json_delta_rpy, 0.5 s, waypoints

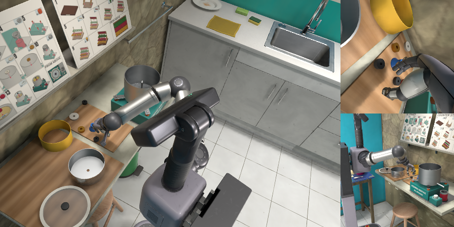R 487 -121 62, -3 -27 -96, 99 12 -6, 40, tips 12 13 105, 20 66 106, 5 66 105, -8 34 55. Base. Camera -66 347 1020, 31 -60 -74, -79 -60 16

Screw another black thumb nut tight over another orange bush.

{"arm": {"position": {"x": 19.9, "y": 30.1, "z": -16.0}, "rotation": {"roll": -1.8, "pitch": -0.4, "yaw": 4.6}, "thumb": {"thumb_x": -0.7, "thumb_y": -0.6, "thumb_z": 0.2}, "middle": {"middle_x": 0.2, "middle_y": 0.3, "middle_z": 0.0}, "ring": {"ring_x": 0.0, "ring_y": -0.1, "ring_z": -0.8}}, "base": {"forward": 0.1, "left": 0.1, "turn_left": 0.0}}
